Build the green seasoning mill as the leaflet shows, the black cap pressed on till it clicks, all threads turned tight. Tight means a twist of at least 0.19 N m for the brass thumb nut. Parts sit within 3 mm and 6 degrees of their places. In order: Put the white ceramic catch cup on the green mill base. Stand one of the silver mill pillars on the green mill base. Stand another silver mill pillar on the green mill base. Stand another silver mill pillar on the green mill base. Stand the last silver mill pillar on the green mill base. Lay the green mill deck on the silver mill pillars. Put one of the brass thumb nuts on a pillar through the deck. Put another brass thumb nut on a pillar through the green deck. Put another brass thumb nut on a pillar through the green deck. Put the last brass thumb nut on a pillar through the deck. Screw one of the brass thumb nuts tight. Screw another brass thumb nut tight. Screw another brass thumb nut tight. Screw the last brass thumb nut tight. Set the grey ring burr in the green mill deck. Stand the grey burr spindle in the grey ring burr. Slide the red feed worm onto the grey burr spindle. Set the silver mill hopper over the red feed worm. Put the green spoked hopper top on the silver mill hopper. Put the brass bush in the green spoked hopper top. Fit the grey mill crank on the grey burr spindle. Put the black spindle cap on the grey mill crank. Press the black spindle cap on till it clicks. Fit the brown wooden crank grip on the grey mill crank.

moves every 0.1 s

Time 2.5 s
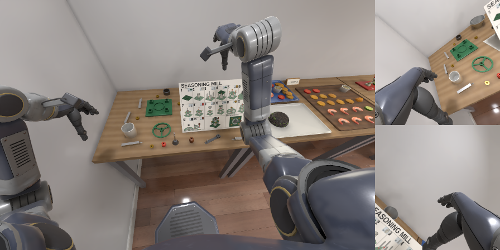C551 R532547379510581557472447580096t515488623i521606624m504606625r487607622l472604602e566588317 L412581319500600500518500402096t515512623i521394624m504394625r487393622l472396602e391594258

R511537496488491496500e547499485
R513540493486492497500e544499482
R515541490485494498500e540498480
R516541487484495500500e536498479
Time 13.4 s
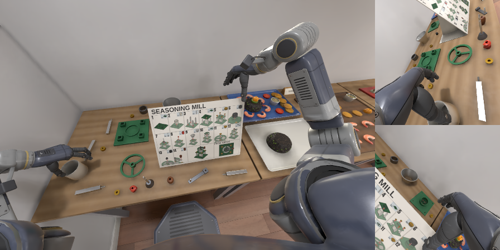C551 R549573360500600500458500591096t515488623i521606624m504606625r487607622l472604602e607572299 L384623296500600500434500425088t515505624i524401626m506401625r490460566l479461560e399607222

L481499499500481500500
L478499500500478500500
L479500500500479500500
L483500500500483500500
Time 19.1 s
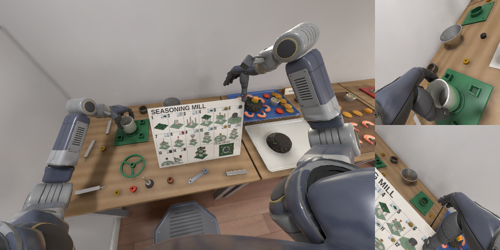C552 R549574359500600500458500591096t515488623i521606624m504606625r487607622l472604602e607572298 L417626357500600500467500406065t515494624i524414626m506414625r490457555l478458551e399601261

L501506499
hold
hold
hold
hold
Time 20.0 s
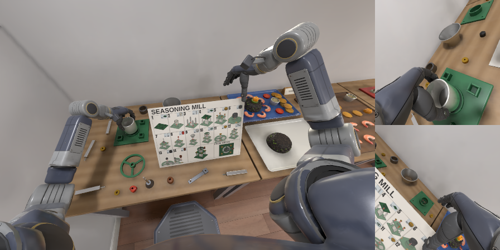C552 R549574359500600500458500591096t515488623i521606624m504606625r487607622l472604602e607572298 L418628357500600500466500406065t515494624i524414626m506414625r490457555l478458551e400602261

L500506498
L500507498
L500506499
L500504499
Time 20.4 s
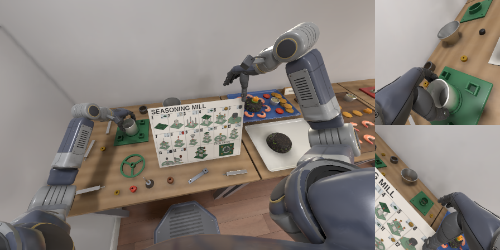C552 R549574359500600500458500591096t515488623i521606624m504606625r487607622l472604602e607572298 L418631357500600500466500406065t515494624i524414626m506414625r490457555l478458551e401603260

hold
hold
Lt500489500i500506500m500505500
L500500499500501500500t500496500i500502500m500502500
Lt500501500i500499500m500499500
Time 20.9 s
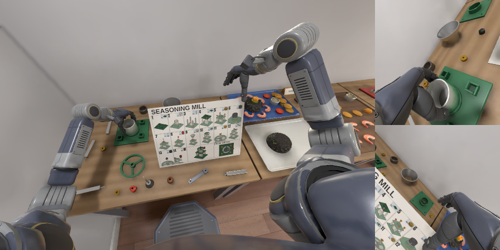C551 R549574359500600500458500591096t515488623i521606624m504606625r487607622l472604602e607572299 L418631357500600500466500406066t515495624i524414626m506414625r490457555l478458551e401604260

L500499499t500502500i500498500m500498500
L500497499t500503500i500496500m500496500
L500494499t500504500i500495500m500495500
L500487499t500507500i500492500m500492500r500502504l500501504
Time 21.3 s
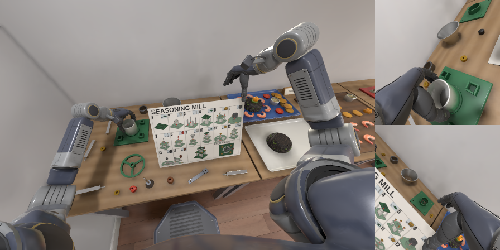C552 R549574359500600500458500591096t515488623i521606624m504606625r487607622l472604602e607572299 L418630357500600500465500406073t515498624i524410626m506410625r490457555l478458551e400603260

L500481499t500505500l500501503
L500481499r500502507l501502506
L500486499l500500503
L500492499r500500502l500500503
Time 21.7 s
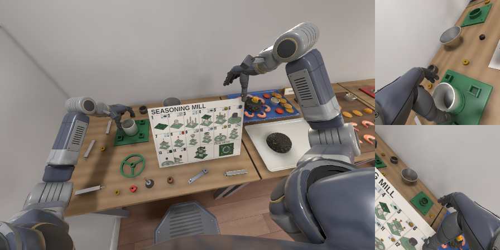C551 R549574359500600500458500591096t515488623i521606624m504606625r487607622l472604602e607572299 L418624357500600500465500406084t515503624i524404626m506404625r490459561l478460555e399601262

Lt500499500r500500502l500500502e497496501
Lr500500502
hold
Lr500500502l501500501
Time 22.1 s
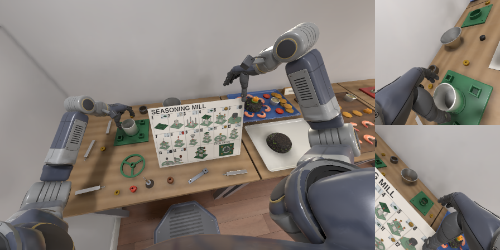C551 R549574359500600500458500591096t515488623i521606624m504606625r487607622l472604602e607572299 L418622357500600500465500406083t515502624i524404626m506404625r490459564l478460558e398600262

Lt500501500i498498500m500506499r500500501
Lt500504500i496495500m499527492
L500499499t500507500i493493499m499543474l500501501
Lt500508499i493493498m500544455r500501501
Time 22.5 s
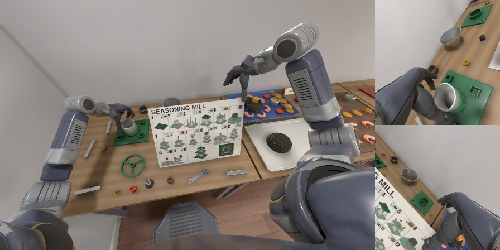C552 R549574359500600500458500591096t515488623i521606624m504606625r487607622l472604602e607572298 L418623357500600500465500406077t515507624i520398625m505431617r490459565l479460559e398600262

Lm501526462
Lm501509479
Lm501502493
Lm500500494
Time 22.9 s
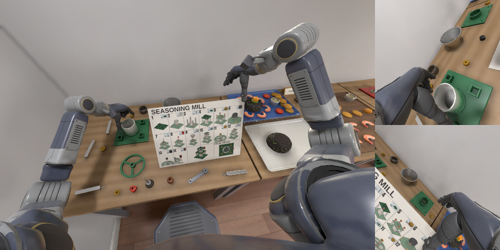C552 R549574359500600500458500591096t515488623i521606624m504606625r487607622l472604602e607572298 L418622357500600500465500406071t515512623i515395624m506456578r490460566l478461560e398600262

L500499499500499500500t501497501i500504501
L497499500500496500500t501489501i500512501m500500497
L494500501500492498500t500489501i500512501
L489500503500485496500t500488500i500510500
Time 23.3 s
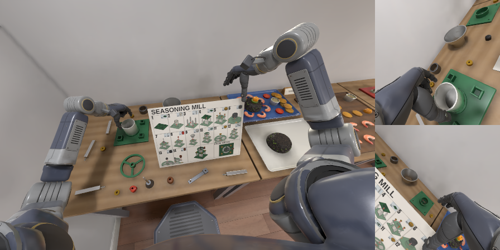C552 R549574359500600500458500591096t515488623i521606624m504606625r487607622l472604602e607572299 L416623358502600500474500403054t515501625i515408626m506456574r490460566l478461560e398600262

L484499505499479495500t500489500i500510500
L480499507499474493500t500488500i500512500
L478499508500471492500t500487500i500511500
L477500507501469492500t500489500i500511500
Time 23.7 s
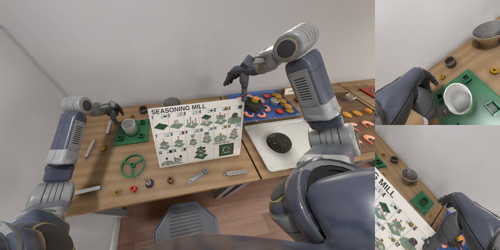C552 R549574359500600500458500591096t515488623i521606624m504606625r487607622l472604602e607572299 L407622362513599502514500401034t515487625i515420626m506456574r490460566l478461560e400601262

L477499507502469493500t500490500i500512500e503503501
L477499507503469493500t500491500i500508500e503502501
L477499507504469493500t500491500i500506500e505503503
L477500506505469493500t500499499i500505499e506504504
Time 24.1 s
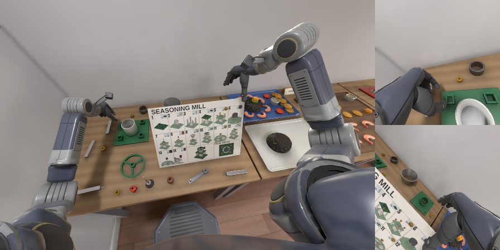C551 R549573359500600500458500591096t515488623i521606624m504606625r487607622l472604602e607572299 L397622365520597515558501418018t515476625i515430626m506456574r490460566l478461560e402603263

L478501506505470494500t500495499i500511498m500500498r500499498l500499498e507503505
L480503505506470495500t500499500i500502500m500500501r500499500l501500500e509503506
L482506505506470496500t500494499i500505499m500500499r500500499l501500499e510504506
L483510504507470496500t500499501i500495501m500500501r500500501l500500501e511505507
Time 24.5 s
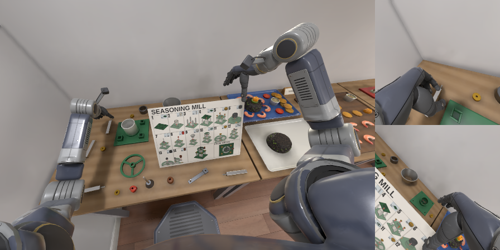C551 R549574359500600500458500591096t515488623i521606624m504606625r487607622l472604602e607572299 L388624369516593532588501452012t515473624i516436625m506457574r490460565l479461559e405605265

L485513504508470497500e512505508
L486516504508470498500r500500501l500500501
L486516504508470498500t500501500
L487515504507472499500
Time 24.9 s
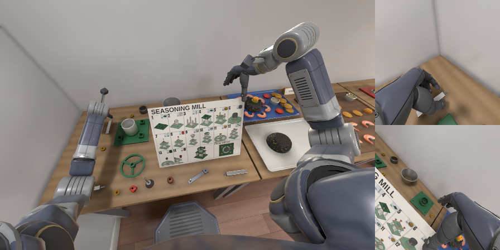C552 R549573359500600500458500591096t515488623i521606624m504606625r487607622l472604602e607572299 L381631371502588547600501495015t515474625i516432626m506456574r490460566l479461560e411607268

L490513503506476500500
L493508502505482500500
L495504501504489500500
L498502499502495500500
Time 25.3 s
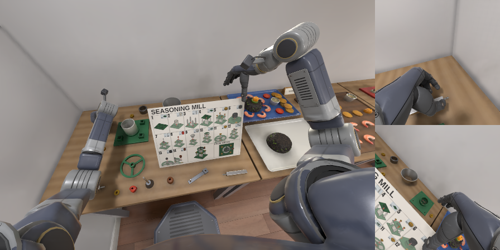C552 R549573359500600500458500591096t515488623i521606624m504606625r487607622l472604602e607572298 L378634373490585552598500519015t515474624i516432626m506456574r490460566l479461560e414605273

hold
hold
hold
L497500497
L492500493
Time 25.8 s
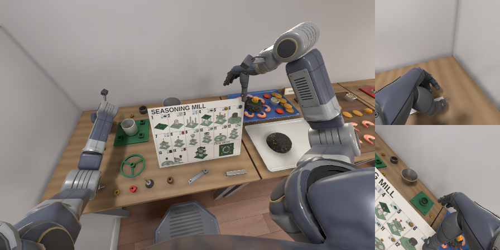C552 R549573359500600500458500591096t515488623i521606624m504606625r487607622l472604602e607572298 L377635372490585552598500519015t515474624i516432626m506456574r490460566l479461560e414606273

L485499488500499500500
L480499484
L478500482499499500500e491502489
L479500483
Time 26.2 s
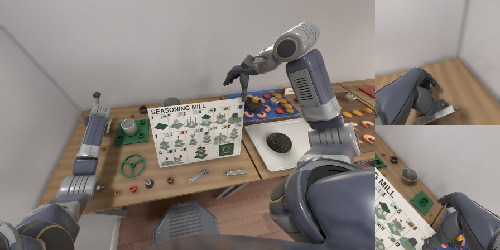C552 R549573359500600500458500591096t515488623i521606624m504606625r487607622l472604602e607572299 L370635366489585551598500520015t515474624i516432626m506456574r490460566l479461560e412607268

L484500487500499500500
L491500491
L496499495
hold
